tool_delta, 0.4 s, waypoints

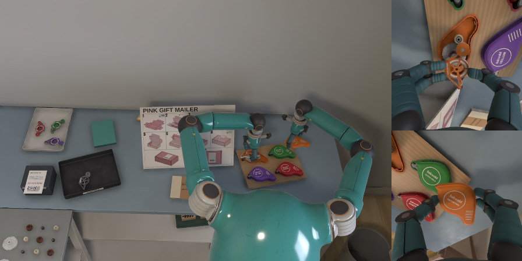R 507 1570 1180, 2 100 1, 59 -2 80, 66, tips 0 -41 145, 12 39 147, -12 44 147. L 301 1595 1117, 0 100 0, 19 0 -98, 36, tips 0 27 130, 12 -26 131, -12 -26 131. Base. Camera 1652, 2 79 62, 100 -3 0

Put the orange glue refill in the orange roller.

R500500500500500501484t500512499i500490499m500491500 L512494521500500500486t500494498i500504499m500505499 B500500500
